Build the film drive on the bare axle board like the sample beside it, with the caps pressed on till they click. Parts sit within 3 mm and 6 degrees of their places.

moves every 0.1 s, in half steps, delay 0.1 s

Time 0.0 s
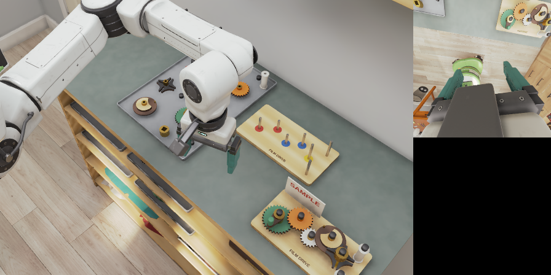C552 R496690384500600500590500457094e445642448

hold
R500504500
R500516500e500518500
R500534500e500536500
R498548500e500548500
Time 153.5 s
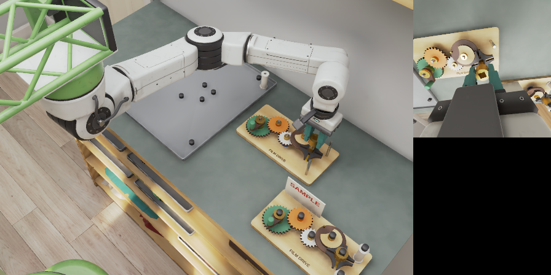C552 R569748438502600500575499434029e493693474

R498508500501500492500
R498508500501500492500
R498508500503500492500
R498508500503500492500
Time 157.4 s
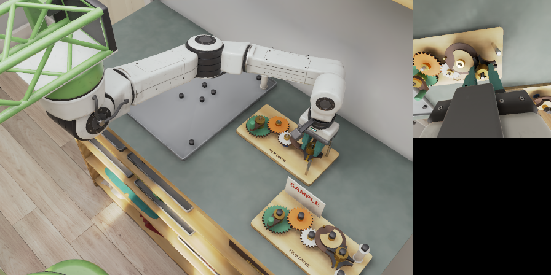C552 R569758438500600500575500434030e493698472

hold
hold
R498494500
R498484500
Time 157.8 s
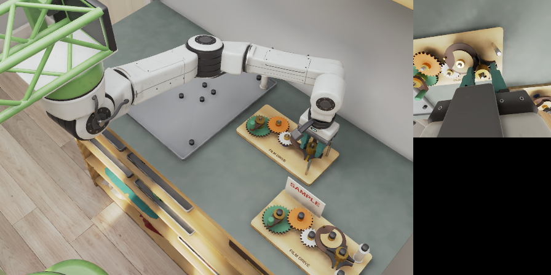C552 R569758438500600500575500434038e493698472

R500466500
R498446502
R490436515
R474448541
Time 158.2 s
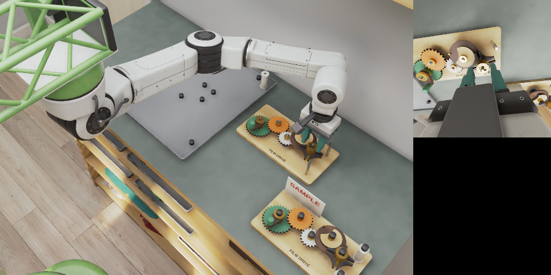C552 R568748439500600500575500434038e493694474

R458468567500502500500e453482548
R448486584e440490554
R443498589e432498553
R441506593500502502500
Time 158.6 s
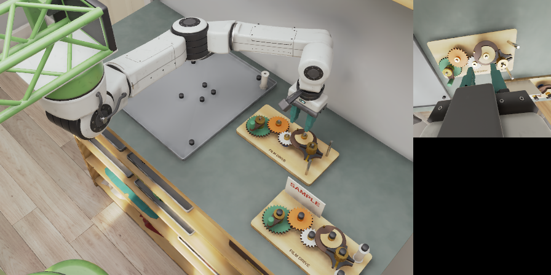C552 R558744455501600500574500433038e481692484

R441504593
R441504593500502500500
R441504593500502500500e428498536
R441504593500502500500
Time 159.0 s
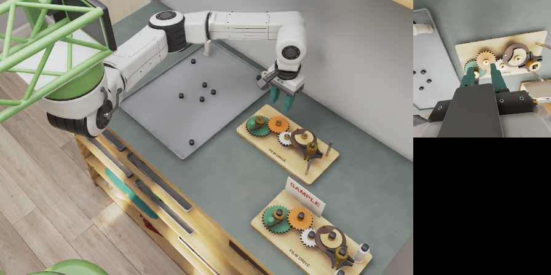C552 R546745475500600500573500432038e465693493

R441504593500502500500
R441504593500502500500
R441502593e437496519
R441502593500502500500e437492517
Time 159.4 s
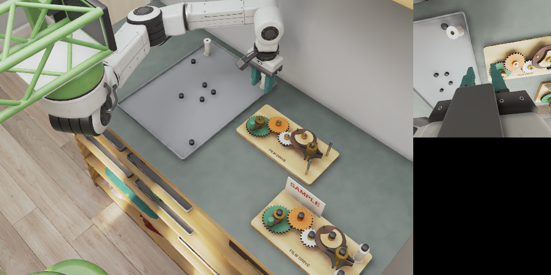C552 R533746494500600500572500431038e451693498

R441504593e441492514
R441504593500502500500
R441504593
R441504593502502500500
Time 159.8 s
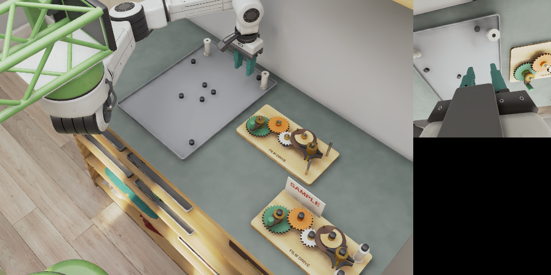C552 R519747516500600499571499430038e439692500

R441504593502502500500
R441502593e469488506
R441504593500502500500e475486505
R441504593e481488503
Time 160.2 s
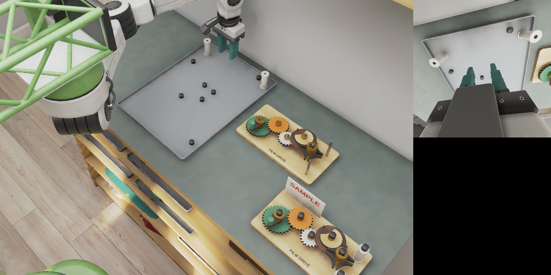C552 R508748533500600500570500429038e432691501

R443504589500504500500
R443504587
R453506574
R469512550
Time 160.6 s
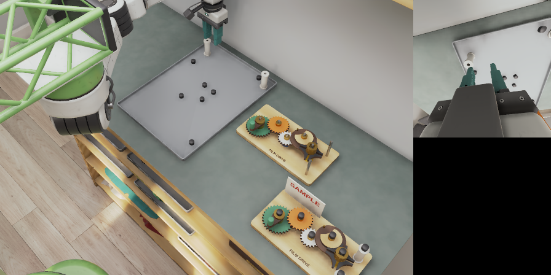C552 R497749551500600499569499428038e431690501

R482512526
R492508511
hold
hold
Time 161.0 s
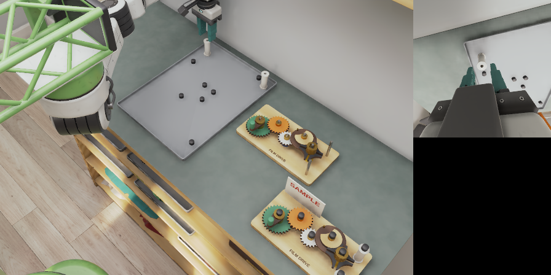C552 R494751555500600500569499428038e432690501

hold
hold
R500506500
R500516500
R500532500
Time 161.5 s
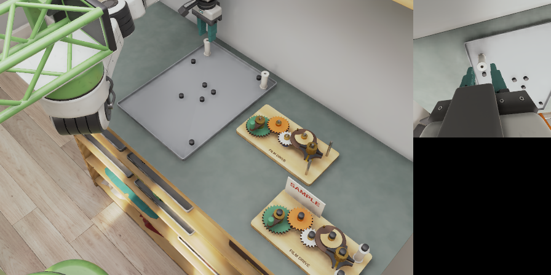C552 R495752555500600500569500428038e432691501

R500542498
R500538498
R500524500
R500512500
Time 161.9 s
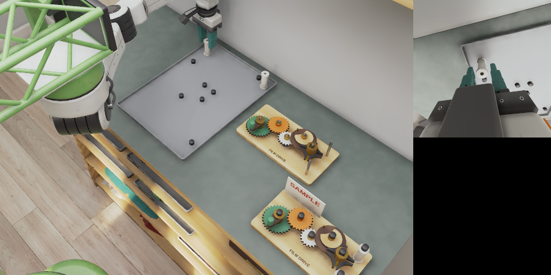C552 R495760555500600500569500428038e433695500

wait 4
R500498500500500500462
hold
hold
hold
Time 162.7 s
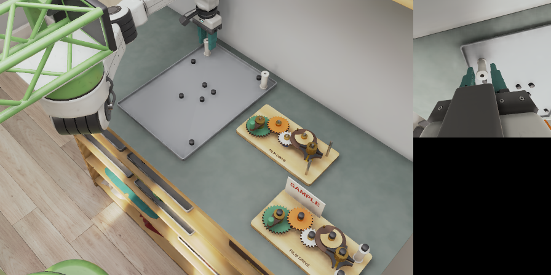C552 R495760555500600500569500428038e433695500

hold
hold
hold
hold
R500492498
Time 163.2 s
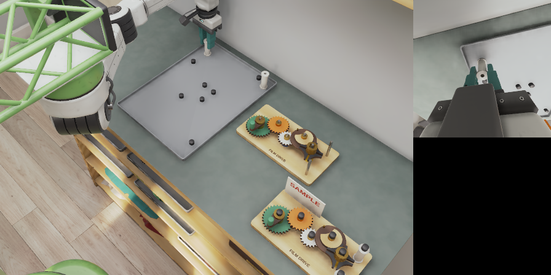C552 R495760555500600500569500428025e433695500

R503480496
R511466481500502500500e491478505
R522454457500504500500
R533454434500506500500
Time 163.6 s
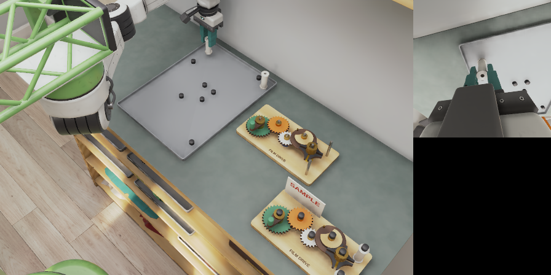C552 R497754550500600500568500427025e431692501

R542462419500508500500
R547472412500508500500
R549474408500508500500e508494501
R549476408498508500500e516490502
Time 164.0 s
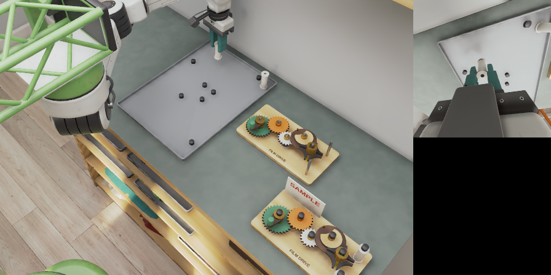C552 R506747533500600501564500423025e430691501

R549476406498508502500
R549478406498508500500
R549478408500508500500
R549478408500508500500
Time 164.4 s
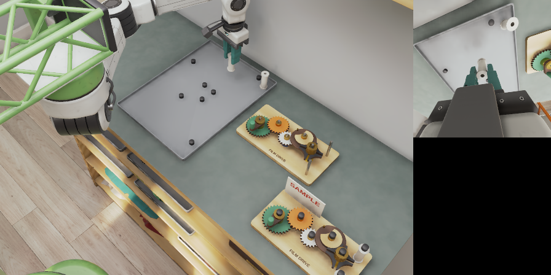C552 R517743513500600500559500419025e435690501

R549476408500508500500e543492496
R549478408498508500500e547488494
R549478408498508500500e551486493
R549478408500508500500
